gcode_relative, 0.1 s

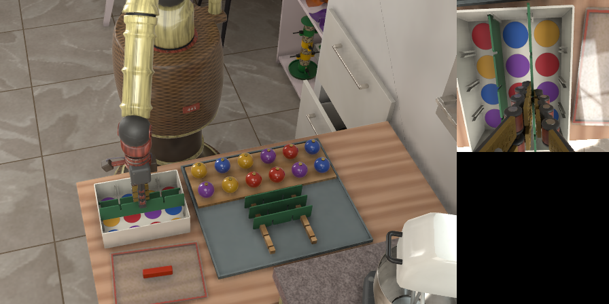R 575 -312 102, 0 0 -100, 98 -19 0, 2. Base. Camera 1717 -640 1557, -61 31 -73, 43 90 3

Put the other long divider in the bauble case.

G91 G1 X-0.3 Y0.4 Z-7.7 A0.0 B0.0 C0.0 S0.0
